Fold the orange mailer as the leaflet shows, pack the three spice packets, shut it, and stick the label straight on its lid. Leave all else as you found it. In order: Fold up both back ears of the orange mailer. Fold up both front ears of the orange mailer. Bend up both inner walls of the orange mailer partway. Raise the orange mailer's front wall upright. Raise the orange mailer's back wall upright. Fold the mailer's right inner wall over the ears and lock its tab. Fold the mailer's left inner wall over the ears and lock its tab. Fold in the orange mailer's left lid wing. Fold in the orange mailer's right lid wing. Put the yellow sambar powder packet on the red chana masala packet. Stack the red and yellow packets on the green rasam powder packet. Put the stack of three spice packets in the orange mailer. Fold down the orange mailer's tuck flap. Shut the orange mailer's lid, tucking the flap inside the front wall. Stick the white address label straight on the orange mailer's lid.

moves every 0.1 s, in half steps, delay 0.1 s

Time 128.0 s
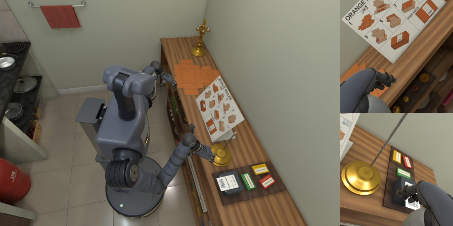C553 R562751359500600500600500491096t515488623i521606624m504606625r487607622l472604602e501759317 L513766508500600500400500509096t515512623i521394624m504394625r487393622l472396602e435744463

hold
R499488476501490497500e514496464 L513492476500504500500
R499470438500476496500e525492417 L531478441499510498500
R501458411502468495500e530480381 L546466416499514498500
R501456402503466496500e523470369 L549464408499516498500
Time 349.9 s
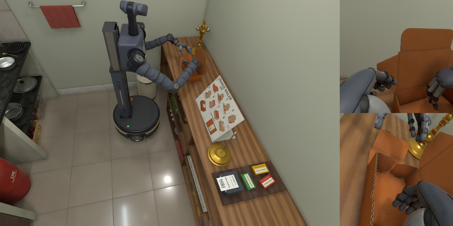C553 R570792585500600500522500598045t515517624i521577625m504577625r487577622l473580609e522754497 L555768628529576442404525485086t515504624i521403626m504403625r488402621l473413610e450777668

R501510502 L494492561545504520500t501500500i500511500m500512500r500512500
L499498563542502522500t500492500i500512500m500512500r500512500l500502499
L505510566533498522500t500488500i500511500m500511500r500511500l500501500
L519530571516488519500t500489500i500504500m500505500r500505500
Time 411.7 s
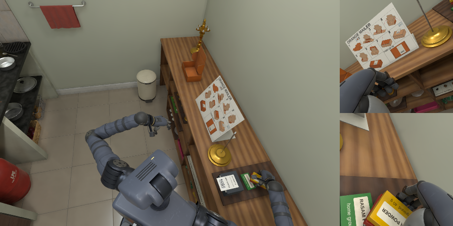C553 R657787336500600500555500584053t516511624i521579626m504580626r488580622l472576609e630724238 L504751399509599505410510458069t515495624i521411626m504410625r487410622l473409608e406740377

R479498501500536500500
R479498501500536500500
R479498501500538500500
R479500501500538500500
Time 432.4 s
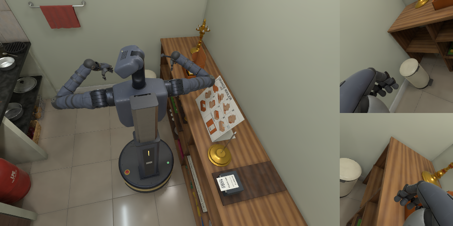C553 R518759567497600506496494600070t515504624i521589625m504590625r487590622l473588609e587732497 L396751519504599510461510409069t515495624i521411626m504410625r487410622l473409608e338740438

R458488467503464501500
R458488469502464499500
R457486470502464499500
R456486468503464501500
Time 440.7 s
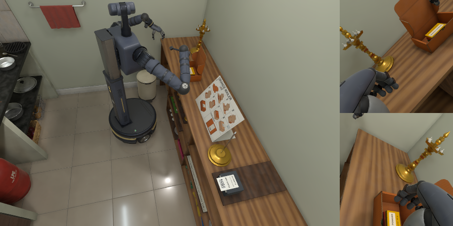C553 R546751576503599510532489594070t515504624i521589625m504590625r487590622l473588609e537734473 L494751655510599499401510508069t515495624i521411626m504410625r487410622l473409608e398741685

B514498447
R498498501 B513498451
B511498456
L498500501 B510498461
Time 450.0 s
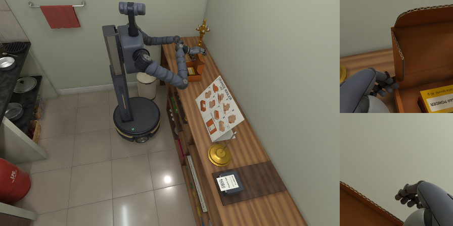C553 R581745589553584510583446515080t515499624i521594625m504595625r488595621l473595606e540749505 L563780619512584448403498475071t515496624i521410626m504410625r487410622l473409608e463766668

R510508502494500525500
R510508502495500527500l500499501
R510508502495500527500l500501500
R509510500494500525500
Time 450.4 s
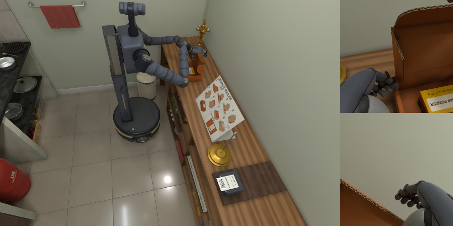C553 R582746588535593507592464517080t515499624i521594626m504595625r488595621l473595607e541747508 L563780619512584448403498475071t515496624i521410626m504410625r487410622l473409608e463766668

R510510502494500525500 Lt489498500
R510510502495500527500
R510510502497500526500e507484514
R510510502496500524500
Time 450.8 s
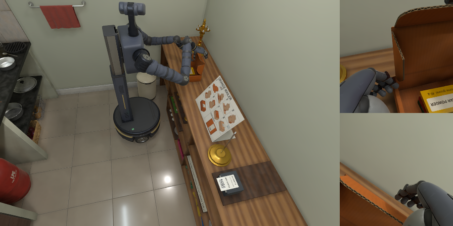C553 R583749588517599503597483518080t515499624i521594626m504595625r488595621l473596607e542744512 L563780620512584448403498475070t516496625i521410626m504410625r487410622l473409608e463766668

R510510502494500525500 Lt489499499
R507508501495500527500
R504508500495500527500
R503508501494500525500 L497526499t489499498
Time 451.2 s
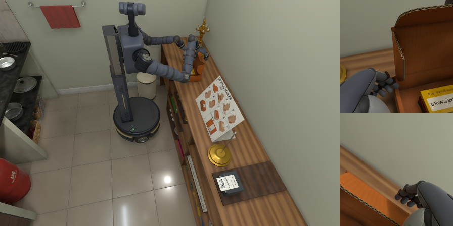C553 R583750588497600500598503518080t515499624i521594626m504595625r488595621l473596607e543742516 L563780620512584448403498475071t516496625i521410626m504410625r487410622l473409608e463766668

R497506499495500522500e509478509
R476502496497500517500e512474488
R456500492498500510500e512476474
R451500490498500510500e508480476
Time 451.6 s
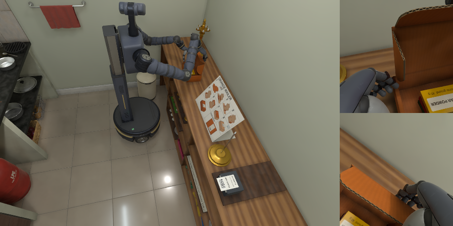C553 R577750587485599497597515518081t515499624i521595626m504595625r488595621l473596607e545737514 L563780620512584448403498475071t516497624i521410626m504410625r487410622l473409608e463766668

R456504492497500512500e507482481 Lt489498500
R457510494498500514500m500499500e506486484
R457514494498500514500e504492485 Lt489497500
R473512495i500498500e502494490
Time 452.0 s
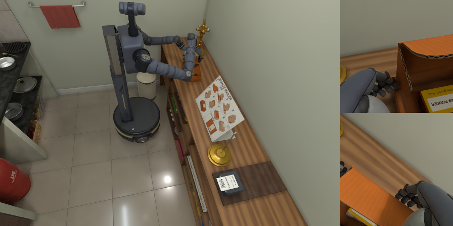C553 R567752585476597496596524517081t515499624i521596625m504596625r488595621l473596607e546734511 L563780620512584448403498475071t516497624i522410626m504410625r487410622l473409608e463766668

Rm500498500
Ri500497500
Rm501498501
R501504502499500503500t500504500i501498500r500495500l500499501 Lt489496499
R493512499499502503500t500507500m500499500r500494500l500493503e502496495
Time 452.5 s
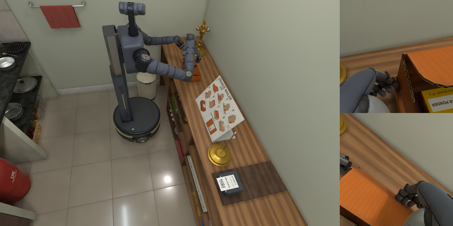C553 R565752585475597496595526517079t515501624i521594625m504595626r488593621l473595607e546733510 L563780620512584448403498475071t516497624i521410626m504410625r487410622l473409608e463766668

R486522498500504504500t500507501i500495501m500498500r500494500l500495502e503492483
R488528497501502502500e502494481
R495530498501500497500t500505500i500493500m500496500r500496500l500498500e499500485
R502530499501500493500i500495500e499502485 Lt488497500
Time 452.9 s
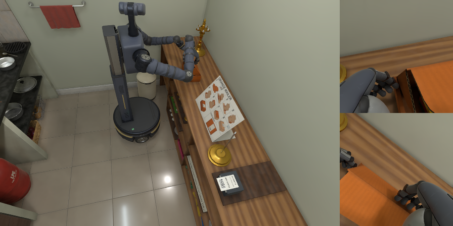C553 R563758584476597496596524516067t515508625i521589625m504591625r488587621l473588610e547732507 L563780620512584448403498475071t517496624i521410626m504410625r487410622l473409608e463766668

R503530501501502488500e499502485
R501528502502500481500t500504500i500496500m500496500r500496500l499498499e498506486
R500524500505500473500i500496500m500496500e496510482
R502526499505500469500t500505500i500496500m500496500r500496500l499498499
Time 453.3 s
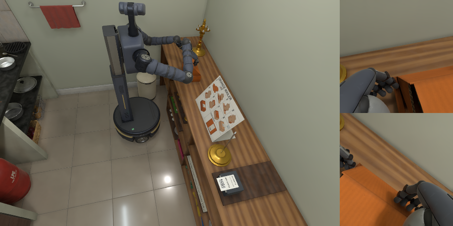C553 R563762584489599499598511516062t515509625i521585625m504588625r488584621l473584610e546733503 L563780620512584448403498475070t517496625i521410626m504410625r487410622l473409608e463766668

R504532500506500466500t500505500i500496500m500497500r500497500l499499499
R508534503506500471500t500506500m500497500r500497500l500498500 Lt488497499
R511534504503500479500i500497500m500497500l500498500
R514534502502500486500t501507499i500497500r500498500l500498500
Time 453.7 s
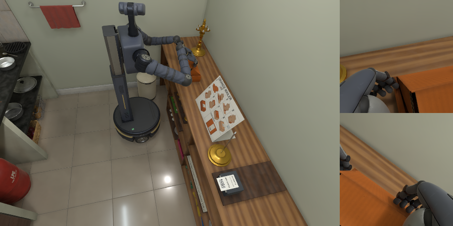C553 R564768585511599502598489516058t514510625i521582625m504584625r488580621l473582609e545737501 L563780620512584448403499475070t516495625i521410626m504410625r487410622l473409608e463766668

R517530503500500491500
R514520502500500496500r500498500
hold
Rt501505500i500499500 Lt488498498
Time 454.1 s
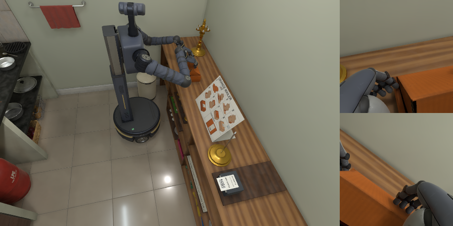C553 R566771585516599503597484516056t515511624i521581625m504583625r488579621l473581609e544739500 L563780620512584448403499475070t516495625i521410626m504410625r487410622l473409608e463766668

Rt501503500i500500501
R504510500t501502500i500501500
R503516501501502497500t501501500
R498522501501502493500m500501500r500501500
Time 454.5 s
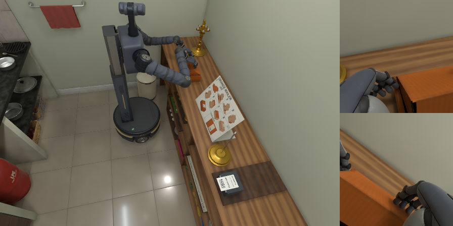C553 R565772585517599503597483516059t515509624i521582625m504583625r488578621l473581609e544739500 L563780619512584448403499475070t516496624i521410626m504410625r487410622l473409608e463766668

R498526501501502493500
R500528500500500496500t501503500 Lt487498500
R500528500500500500500
R500524500500502504500t500504500
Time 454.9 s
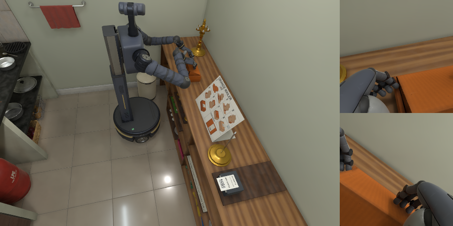C553 R564775585522597504596477515063t515507624i521584625m504586625r488581621l473581609e543742499 L563780619513584448403499475070t516495624i521410626m504410625r487410622l473409608e463766668

R501524502m500498500r500500501
R503524501t500505500
Rt501506500i500497500m500496500r500500501 Lt487499499
Rt501507500r500499500
R504522500t501507500i500496500r500499500 Lt488500499
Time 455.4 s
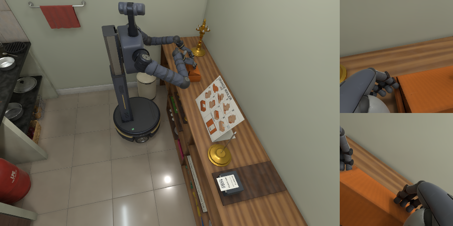C553 R564775585522597504596477515063t514508624i521584625m504587625r488583622l473581609e543742500 L563780619513584448403499475069t516495625i521410626m504410625r487410622l473409608e463766668

R507510501e503492501
R511496504497500508500
R517490503498500510500t501506500
R518490505500500509500t501505500i500498500m500498500
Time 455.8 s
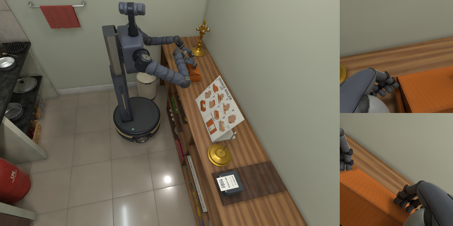C553 R565774585519598503597481515061t514508624i521583625m504585625r488582622l473581609e544740500 L563780620512584448403499475071t516496624i521410626m504410625r487410622l473409608e463766668

R515498504t501504500
R510506502499500503500i500500501
R507512501499500503500t501503500
R505516502i500501500
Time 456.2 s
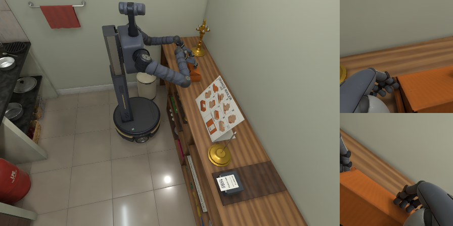C553 R566773585516599503597483515061t515507624i521583625m504584625r488582622l473581609e544740500 L563780620512584448403499475070t516496625i521410626m504410625r487410622l473409608e463766668

R505518502499502503500
R503520501500502504500
R503520501 Lt488500499
R503518501498500501500
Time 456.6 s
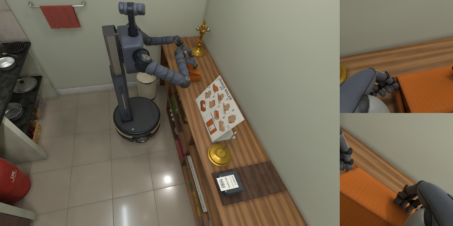C553 R565776585516599503598484515064t515505624i521583625m504585624r488582622l473581609e543741500 L563780619513584448403499475070t516496625i521410626m504410625r487410622l473409608e463766668

R503518501i500499501
R502516499500500500500t500507501
R503514501m500498501
Rt500508500i500498500
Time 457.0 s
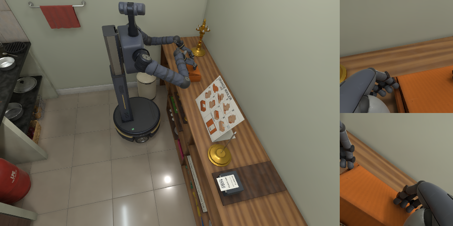C553 R565777585518598503597482515063t515506624i520583626m504585624r488582622l473581609e543742500 L563780620513584448403499475070t516496625i521410626m504410625r487410622l473409608e463766668

Rt500512500i500496500m500497501r500499500
Rt501515499i500494499m500496500
R504508500t501515499 L500524500
R497506499t501511500i500497500m501497501r500501500l500502501 L498512501504504498500
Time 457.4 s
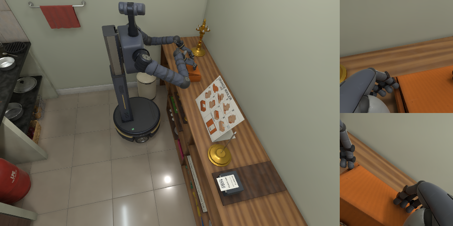C553 R565777585518598503597481515061t515508624i520583625m504585625r488581622l473581609e543742500 L563780620512584448403499475070t516496625i521410626m504410625r487410622l473409608e463766668

R488504497498500505500t500503500i500501500m500500501r500504500l500503501 L499498503503506496500
R488506499498500514500t500498500i500504500m500501500r500506500l500508500 L498482514
R493508499496500524500t500496500r500506500 L493464528
R498508501494500529500i501503500l500505499 L484448536t505501500
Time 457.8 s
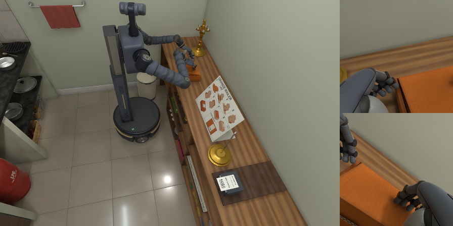C553 R562778585510599502598490515064t515508624i520586625m504590625r488586622l472589609e543742500 L563776622512585448403500477070t505495624i521410626m504410625r487410622l473409608e463764670

R501506502495500531500t500498500i501502500e504490505 L473446542502502499500t509500501
R504506500497500530500m500496500 L462454532510510497500t509500501
R504504500497500526500i500500501 L456464519520520495500
R503508501497500517500i500499500m501496501 L454470511524524495500
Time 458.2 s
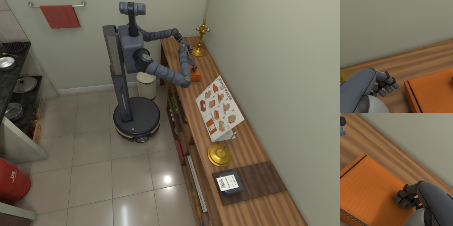C553 R562779585489599499598511515066t515507624i521588625m504588625r488588622l473590609e543741501 L555766629511588454401504484070t514496625i521410626m504410625r487410622l473409608e458758678

R502512499 L453472509524524495500t501500500
Rm500501500 L453472509524526495500
Ri500499500 L454470511524526495500
L454470511524524495500
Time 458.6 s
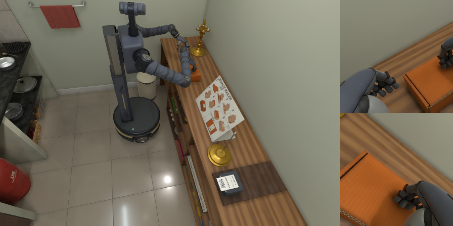C553 R562779585487599498598513515065t515506624i521588625m504586625r488588622l473590609e543741501 L545760632507595470400509504070t515496625i521410626m504410625r487410622l473409608e454751684

Rm500502500 L454472511524524495500
Ri500498501 L456472510523524493500
L453472509523524493500
L453474509524524495500
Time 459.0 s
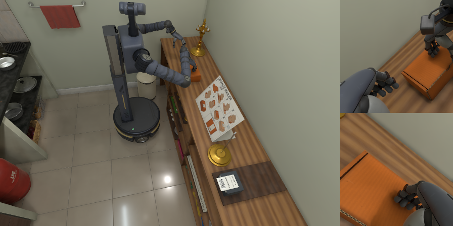C553 R562779585487599499598513515066t515506624i521588625m504588625r488588622l473590609e543741501 L534754635509599486403512523070t515496625i521410626m504410625r487410622l473409608e448744689

R499510498 L458474509524522495500
L474484506514514498500
Ri500498500m500499500 L492496502504506500500
hold
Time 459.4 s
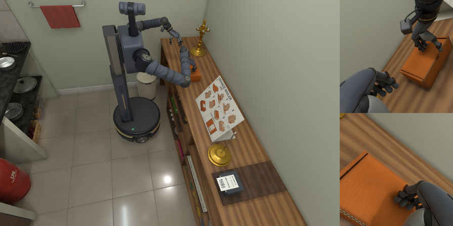C553 R562779585487599499598513515066t515506624i521588626m504588625r488588622l473590609e543741501 L528750636510599497407511535070t515496625i521410626m504410625r487410622l473409608e445740692

L503502501
R499506498
R499490498
R498470496499498503500
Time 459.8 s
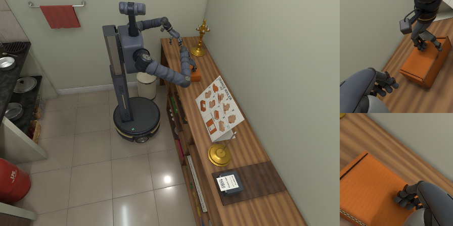C553 R562778585487599498598514515065t515506624i521587626m504587625r488588622l473590609e543741502 L528751637510599497407510535070t515496625i521410626m504410625r487410622l473409608e445740692

R499442489500494500500
R499430479501488497500i500501500
R495442462504478494500
R492462451505470493500
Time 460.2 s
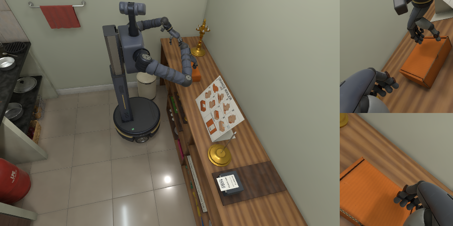C553 R562766580489599498596511525065t515506624i521587626m504587625r488588622l473590609e545735496 L528751637510599496407511535070t515496625i521410626m504410625r487410622l473409608e445740692

R493472444505468491500e488482415
R493476444506468490500e481480414
R491476444505466493500
R490476443505466493500
